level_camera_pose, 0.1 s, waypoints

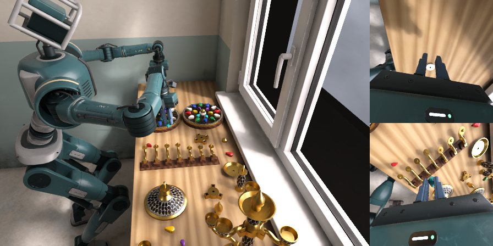R -67 628 903, 19 97 -15, 93 -23 -29, 14. L -151 723 1499, 1 100 0, 100 -1 1, 21. Base. Camera 1505, 0 57 82, 100 0 0
R483657476519597485593477471014 L462681625501600500600499501021 B500500500

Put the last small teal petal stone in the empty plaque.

R473657496518597485586491550008
